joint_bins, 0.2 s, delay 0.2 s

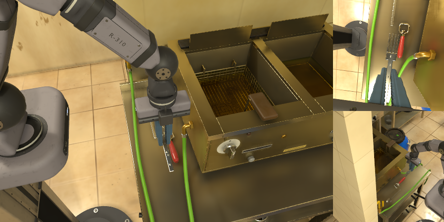R joints 5 19 119 0 42 85, 414 -34 180, 0 0 -100, 100 -1 0, 11. Torso joints 930. Camera 337 -435 774, 14 64 -75, 97 -23 -2

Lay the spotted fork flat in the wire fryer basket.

119 130 97 128 158 137 0 128
